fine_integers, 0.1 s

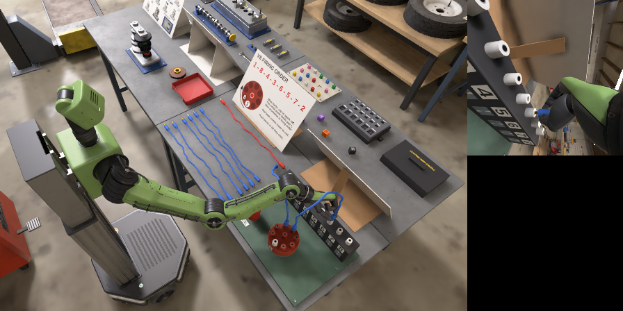R 661 -611 975, 3 -72 -69, 99 -5 10, 1, tips 14 38 122, 15 63 125, 7 45 63, -10 43 56. Base. Camera 57 -858 2113, 33 48 -81, 83 -56 0
66056,-61064,97473,17982,16451,-6669,52,1432,3820,12225,1533,6274,12544,656,4471,6265,-1011,4320,5615,0,0,0

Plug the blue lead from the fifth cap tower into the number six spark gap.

65974,-61205,96999,17977,16488,-6662,0,2030,7234,10355,2404,2141,10288,652,4475,6260,-1008,4283,5600,0,0,-4
